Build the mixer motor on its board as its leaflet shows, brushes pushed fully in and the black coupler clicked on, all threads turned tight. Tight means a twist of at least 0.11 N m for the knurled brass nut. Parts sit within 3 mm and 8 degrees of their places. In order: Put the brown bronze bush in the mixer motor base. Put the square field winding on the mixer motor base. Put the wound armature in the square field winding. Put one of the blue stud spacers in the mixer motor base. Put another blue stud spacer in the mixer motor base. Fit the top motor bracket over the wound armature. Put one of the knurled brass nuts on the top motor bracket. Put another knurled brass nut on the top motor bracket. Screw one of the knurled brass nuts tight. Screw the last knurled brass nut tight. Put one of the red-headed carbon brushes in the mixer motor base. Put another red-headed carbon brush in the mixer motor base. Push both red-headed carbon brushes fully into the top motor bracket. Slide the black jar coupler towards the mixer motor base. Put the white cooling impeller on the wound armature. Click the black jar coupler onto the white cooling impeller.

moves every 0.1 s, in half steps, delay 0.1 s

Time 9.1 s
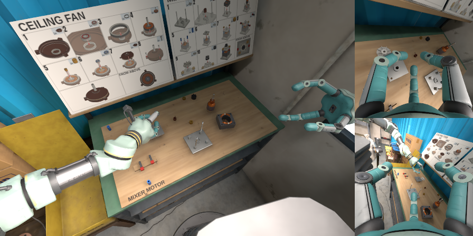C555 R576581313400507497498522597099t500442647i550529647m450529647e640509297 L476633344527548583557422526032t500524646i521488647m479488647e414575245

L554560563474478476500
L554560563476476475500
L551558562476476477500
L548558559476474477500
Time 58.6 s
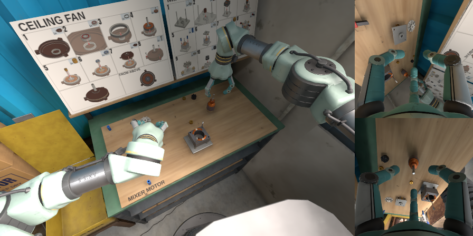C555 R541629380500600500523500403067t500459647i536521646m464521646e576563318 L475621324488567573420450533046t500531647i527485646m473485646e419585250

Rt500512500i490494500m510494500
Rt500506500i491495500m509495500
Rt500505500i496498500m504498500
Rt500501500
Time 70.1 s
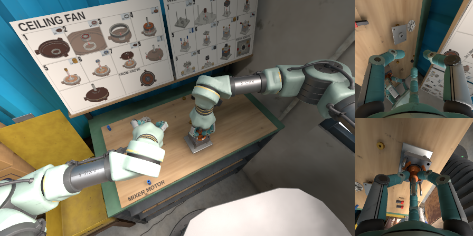C555 R521643334500600500523500403018t500481646i515509646m487507645e590570326 L475621324488567574420450533046t500531647i527485646m473485646e417586255

Rt500497500i502502500m498502500
R501498497i502501500m498501500
hold
Ri502501500m496503500
Rt500499501i502501501m495503501
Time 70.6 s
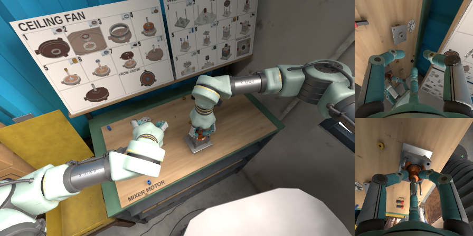C555 R521643334500600500523500403024t500478646i518510646m485508645e590570326 L475621324488567573420450533046t500531647i527485646m473485646e417586255

Rt500498501i502502501
R502496499m497502501
Ri501501500
R502494499
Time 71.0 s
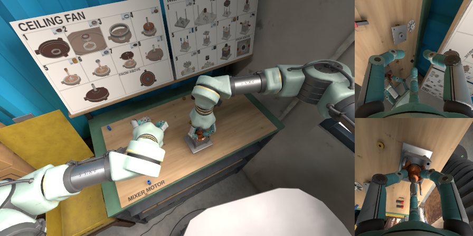C555 R521642334500600500523500403030t500476646i520512647m480511646e590570326 L475621324488567573420450533046t500531647i527485646m473485646e417586255

R503490497i501500500
R503486497
R504478499
R502472499
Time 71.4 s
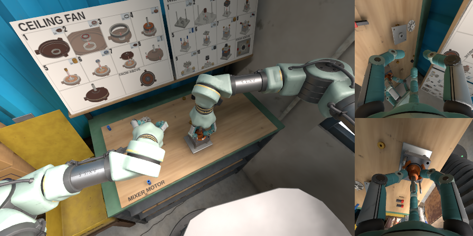C555 R521641334500600500523500403031t500476647i520512647m480512646e590569326 L475621324489567573420450533046t500531647i527485646m473485646e417586255

R502472499
R501478497
R502486499
hold
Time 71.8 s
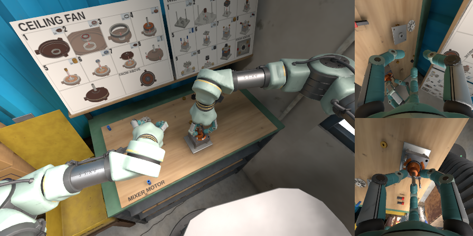C555 R521637334500600500523500403031t500476647i521512647m480512646e591566326 L475621324489567573420450533046t500531647i527485646m473485646e417586255

hold
hold
R503472497502500499500 L492504501499502503500t500496500i497501500m503501500
R506444500504500500500e507474502 L476512505498502507500t500495500i496502500m504502500
R521420516510500503500 L449524511497504514500t500495500
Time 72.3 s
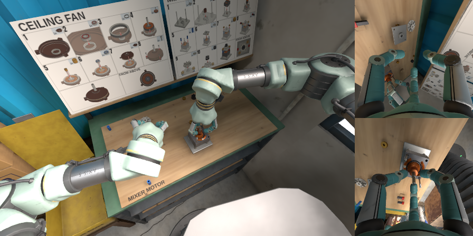C555 R521635334500600500523500403031t500476647i521512647m480512646e591565327 L475621324489567573420450534045t500530647i527485646m473485646e417586255

R540414532512500504500 L427536517495506521500t500495500i496502500m504502500
R558410546515500505500 L412546521494510524500t500496500i496502500m504502500
R567410552515500505500 L404550524493510526500i496502500m504502500
R571412557515500505500 L400550525493510526500t500493498i492505497m508505497
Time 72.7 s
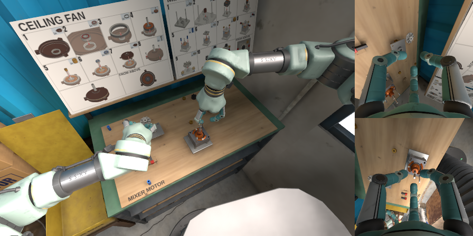C555 R527620339498600508523508403031t500476647i521512647m480512646e598555327 L462628327484568572428442538033t500523647i522487646m478487646e413585248

R569412557514500503500 L400550525493510526500t500499500i499501500m501501500
R570412559512500504500 L400552525491510527500
R569414557512500504500 L400552525491510527500t500503501
R566422554515500505500 L400552525491510527500
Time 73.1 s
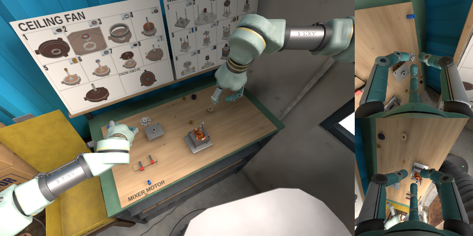C555 R539604351495598517522518404031t500476647i521512647m480512646e612545325 L443638333477568570442433546026t500521646i518490646m482490646e409584241

R562432549515500505500 L402550524490510525500
R552452542515500505500 L407548527490510525500
R546470536514500503500 L415544530490510525500
R534496528514500503500 L441534531491508523500
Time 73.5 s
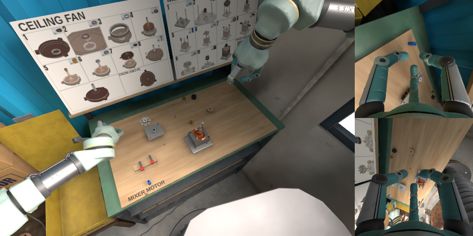C555 R551591361492596526522527406031t500476647i521512647m480512646e622539321 L423648338470568567457428554028t500522647i519489646m481489646e409584240

R527516520514502503500 L466520528494506517500
R516540509515500505500 L487508518
R511556502515500505500 L496500506
R505568496515500505500
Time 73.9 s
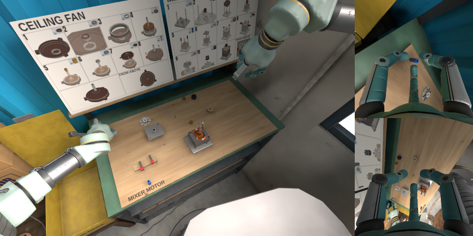C555 R556593366490593534521536409031t500476647i521512647m480512646e628541320 L415654343465567565468426559028t500522647i519489646m481489646e411585244

R502574495515500505500 L504496499500500500500
R502576495515500505500
R503574497514500503500
R503568497514500503500
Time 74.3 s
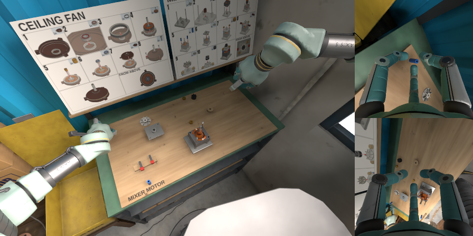C555 R556607366486589543519545413031t500476647i521512647m480512646e632551320 L415654343465567565468426559028t500522647i519489646m481489646e411585245

R501558497512500504500
R501542497 L501496497
R501524497505500502500
R501510497
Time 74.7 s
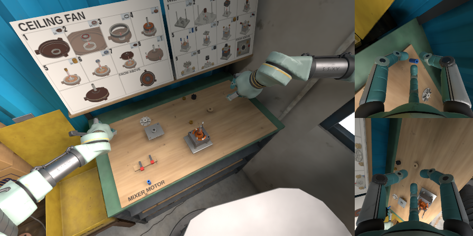C555 R556618366485586550518552416031t500476647i521512647m480512646e634559319 L415654343465567565468426559028t500522647i519489646m481489646e411585245

hold
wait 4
L504498499
hold
hold
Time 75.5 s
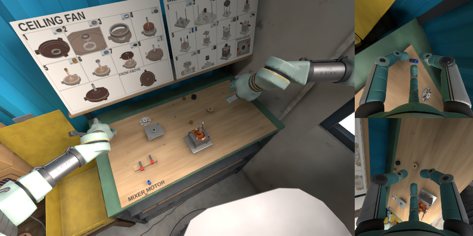C555 R556620366484585551518553417031t500476647i521512647m480512646e634561319 L415654343465567565468426559028t500522647i519489646m481489646e411585245

hold
L503498503
L505500509
L510504520
L513506527
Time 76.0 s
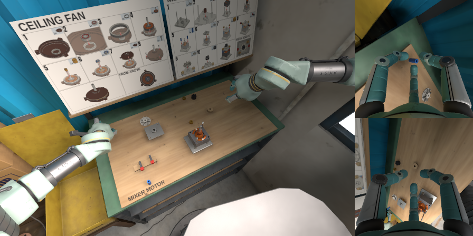C555 R556620366484585551518553417031t500476647i521512647m480512646e634561319 L415654344465567565468426559028t500522647i519489646m481489646e412586245

L511512530
L510516526
L508516514
L503512503
